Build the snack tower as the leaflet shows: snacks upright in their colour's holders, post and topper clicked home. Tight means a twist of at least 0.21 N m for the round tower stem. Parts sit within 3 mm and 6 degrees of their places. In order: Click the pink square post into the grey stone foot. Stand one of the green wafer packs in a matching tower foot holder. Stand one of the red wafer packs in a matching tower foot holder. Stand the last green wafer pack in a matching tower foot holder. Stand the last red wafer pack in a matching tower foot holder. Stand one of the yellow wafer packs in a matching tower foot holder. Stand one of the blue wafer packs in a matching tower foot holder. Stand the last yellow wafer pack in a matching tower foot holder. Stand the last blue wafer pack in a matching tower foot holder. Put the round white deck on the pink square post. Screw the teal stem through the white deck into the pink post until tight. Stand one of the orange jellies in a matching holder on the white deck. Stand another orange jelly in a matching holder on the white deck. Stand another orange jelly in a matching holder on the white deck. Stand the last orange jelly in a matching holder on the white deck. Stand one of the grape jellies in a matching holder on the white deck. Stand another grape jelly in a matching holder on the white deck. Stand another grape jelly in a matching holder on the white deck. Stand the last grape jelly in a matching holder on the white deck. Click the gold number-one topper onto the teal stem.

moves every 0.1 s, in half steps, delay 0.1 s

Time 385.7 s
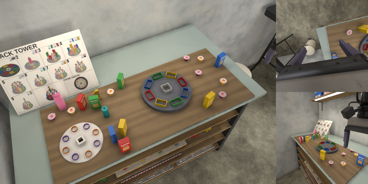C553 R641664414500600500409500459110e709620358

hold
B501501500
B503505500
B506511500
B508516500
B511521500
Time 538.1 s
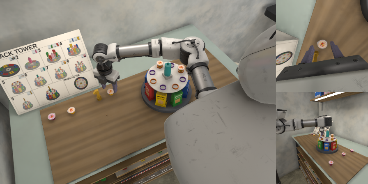C553 R458709416500600500590500457054e547643406

R499528496
R499532496
R500524498
R500514500
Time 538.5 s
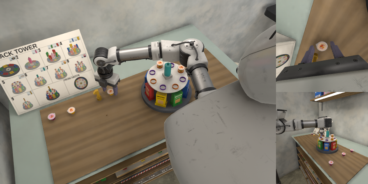C553 R458714415500600500590500457054e547646406

hold
hold
R500498500500500500479
hold
R500500500
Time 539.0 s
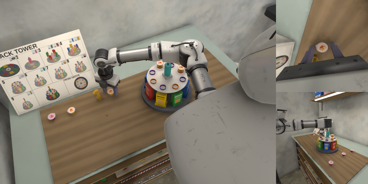C553 R458715415500600500590500457054e547646406

hold
hold
hold
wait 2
R504488499500500500496
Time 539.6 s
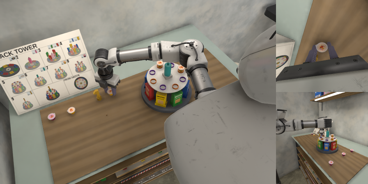C553 R458715415500600500590500457035e547646406

R514472498
R538454495
R559444492
R573438490
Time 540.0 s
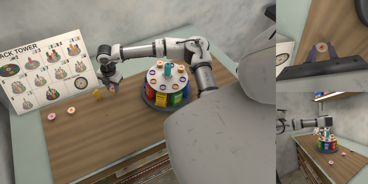C553 R464708414500600500590500457035e551643406

R579438489
R581438487e579474487
R581440489
R581440489
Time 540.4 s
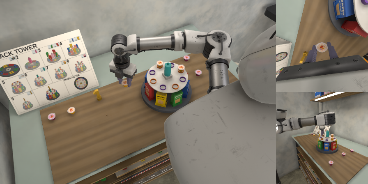C553 R481694412499600501590501457035e568636404

R581440489498500498500
R583444489
R585450489
R581468489
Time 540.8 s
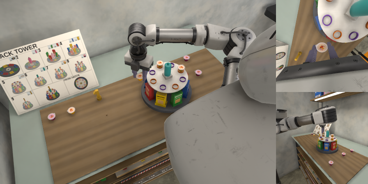C553 R499681410500600500590500456035e586630398

R569488491
R544508494
R518516498
R504514499
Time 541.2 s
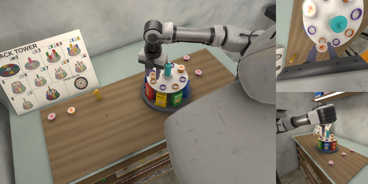C553 R511680408500600500590500457035e599629392

hold
hold
hold
R500504502
R500510502
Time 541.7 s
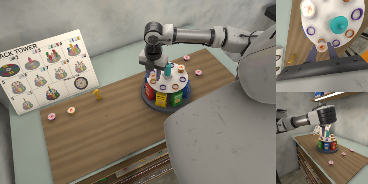C553 R511681408500600500590500457035e599630392

R500516502
R500516500
R500512500e500512502
R500506500500500500513e500510502
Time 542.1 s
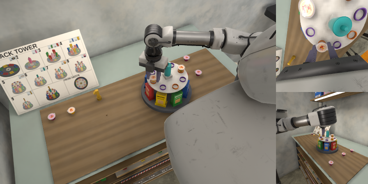C553 R511684408500600500590500457035e599631392

hold
R500500500
hold
hold
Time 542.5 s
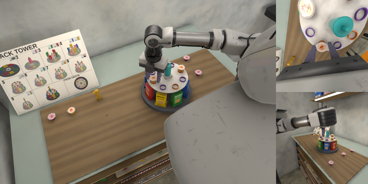C553 R511685408500600500590500457047e599633392

hold
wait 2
R500486500
R498468498500498500506
R488442498
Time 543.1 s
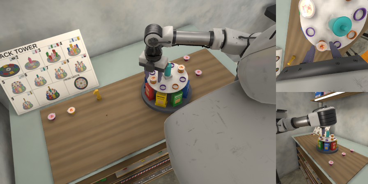C553 R511683408500600500590500457048e599632392

R471430494500496500500
R442456488500496500500
R415496483500496500500
R403526483500496500500
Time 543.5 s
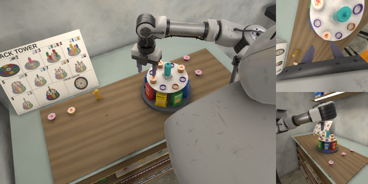C553 R502672406500600500591500459054e593625394

R403538483500496500500e412512534
R405540482500496500500e411518530
R407540482500494502500e410520524
R407540480500494502500
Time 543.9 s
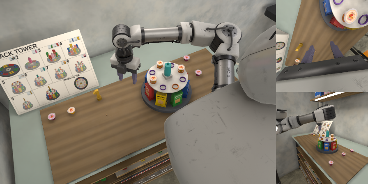C553 R481680403501600499593499462054e573627401

R405540480500496502500
R405540482500496502500
R405542482502494502500
R405540482
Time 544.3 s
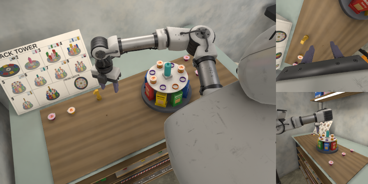C553 R460689398500600499594500466054e552630404

R405540482500496500500
R405540482500494502500
R405540482
R405538482500496502500
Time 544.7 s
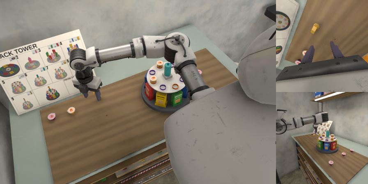C553 R439698394500600500595499469054e531635402

R405538482500494502500
R415536485
R428530487500496502500
R449520493
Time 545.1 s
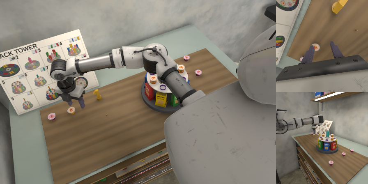C553 R420706391501600499596499472054e512641395

R469514496
R486506498
hold
hold
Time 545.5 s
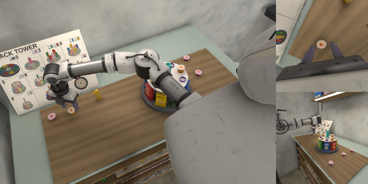C553 R414709389500600499596500473054e504643391

hold
R498514500
R496528499
R496532499
R498524500
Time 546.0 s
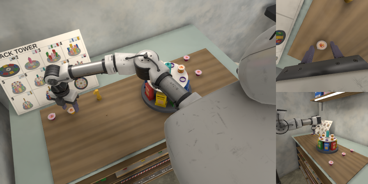C553 R414712389500600500596500473054e504645391

R500512500
R500504500
hold
R500500500500500500479
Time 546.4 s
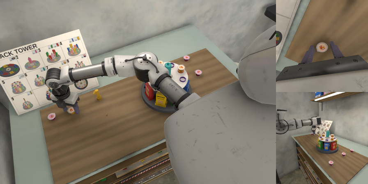C553 R414715389500600500596500473054e503646391

hold
hold
hold
hold
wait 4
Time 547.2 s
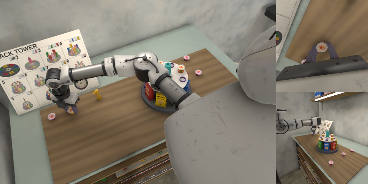C553 R414715389500600500596500473035e503646391

hold
R508488501500500500496
R520474501
R549462504
R579458506e574476541
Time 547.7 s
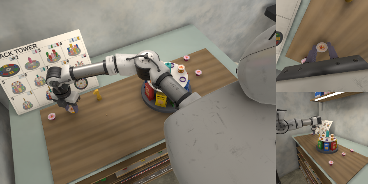C553 R416713389500600500596500473035e505645392

R598458509500500498500e590476542
R604460510e598476537
R606460508
R608460508
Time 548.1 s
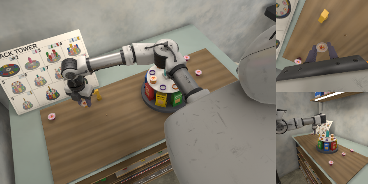C553 R435703391499600500596501473035e524639401

R608460508
R606462510
R606462508
R606460508
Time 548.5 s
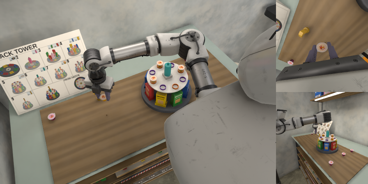C553 R458694393499600500596501473035e547633405

R606460508
R606460510e605490484
R606460510
R606460508
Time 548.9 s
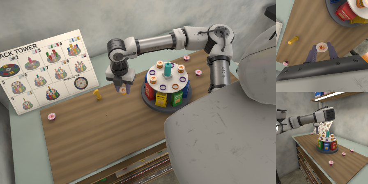C553 R481686395499600500596501473035e571629402

R606460508
R606460510
R604460510
R606464508e590506446
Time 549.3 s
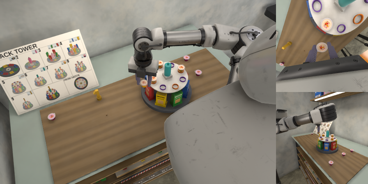C553 R504677397499600500596501473035e594627394

R608474510e591510437
R606490510498500498500e587488424
R586520509e568494434
R559546504
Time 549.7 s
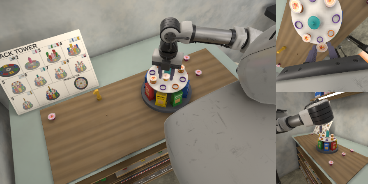C553 R527671399499600500596501473035e614627380

R531548504
R512534502
R502516500
hold
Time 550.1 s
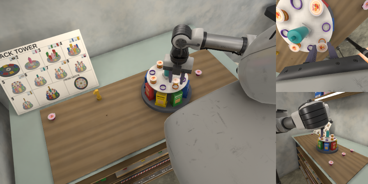C553 R535680399500600499596500473035e621631374

hold
hold
R500504500
R500510500
R500514500
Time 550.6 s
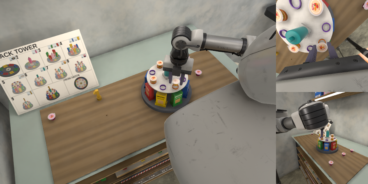C553 R535681399500600500596500473035e621631374

R500516502
R500512502
R500506500500500500513
hold
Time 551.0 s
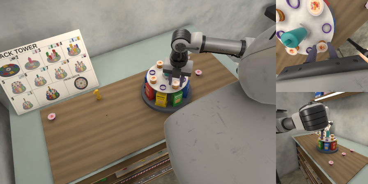C553 R535684400500600500596500473035e621632374

hold
hold
hold
hold
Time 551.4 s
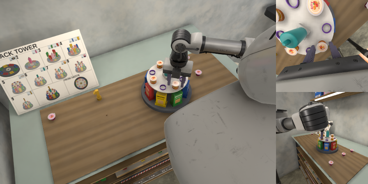C553 R535684399500600500596500473048e621632374

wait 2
R500486500
R502466502500500500506
R512442513
R524430527
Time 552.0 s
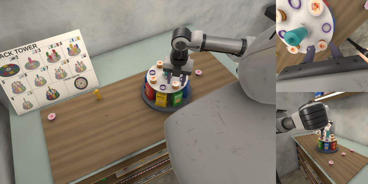C553 R535681400500600500596500473048e621631374

R543452551
R560486571e517492476
R567514578e519492473
R567530578502500500500e516506482
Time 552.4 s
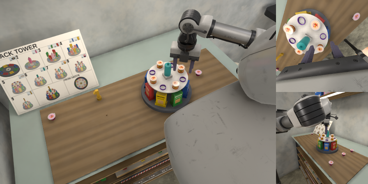C553 R544671410500600499596500473054e623627370

R567540576
R564546574
R562554572
R557562567
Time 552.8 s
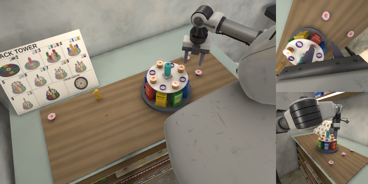C553 R559679426500600499596500473054e626631368

R550574558
R543584549
R529584534
R517578520
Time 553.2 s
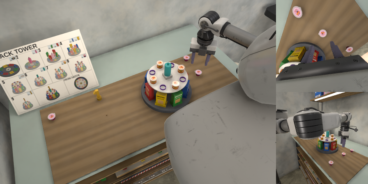C553 R570695439500600499596500473054e626639369

R507558509
R503536504
R498516500
R498504500
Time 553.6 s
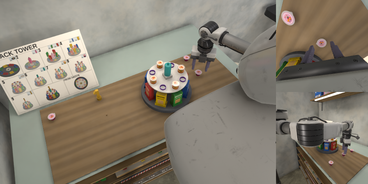C553 R572707441500600499596500473054e626645370

R500500500
hold
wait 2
R500516500
R498530500
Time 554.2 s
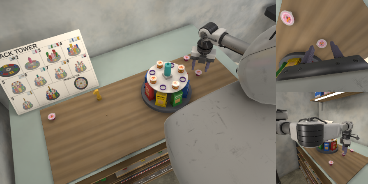C553 R572708441500600500596500473054e626646370

R498534500
R500526500
R500514500
hold
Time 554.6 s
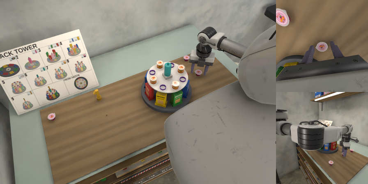C553 R572714442500600499596500473054e626649370

hold
R500500500500500500479
hold
hold
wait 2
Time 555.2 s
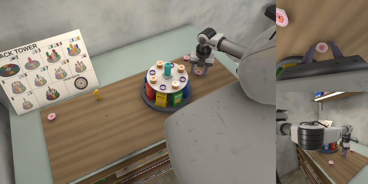C553 R572715442500600500596500473047e626649370

hold
hold
hold
R500484500500500500496
R500464498
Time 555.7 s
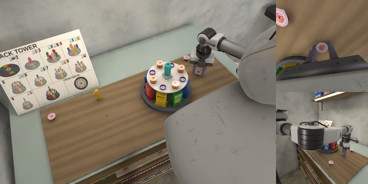C553 R572715441500600499596500473035e626649370

R497438496500502500500
R493414493e501466496
R486404484500504500500
R476404473500504500500
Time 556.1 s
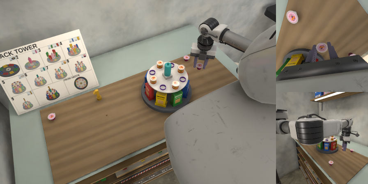C553 R571699440500600500596500472035e626643370

R466412460500504500500
R455422448498504500500
R447436436498504500500
R440450429498504500500
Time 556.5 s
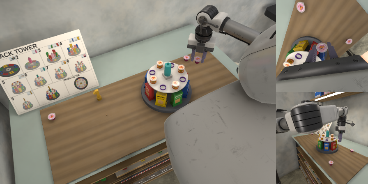C553 R563681431500600500595500469035e626633368

R435464424498504500500
R433480424
R443506433498502500500
R457528447498504500500
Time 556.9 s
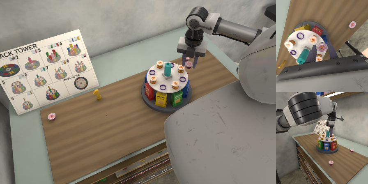C553 R549674415500600500594500467035e625626367

R474534471
R488528489
R497516496
hold
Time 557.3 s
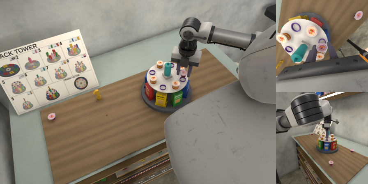C553 R544680409500600500594499465035e624627369

hold
hold
R500506502
R500514502
R500518500
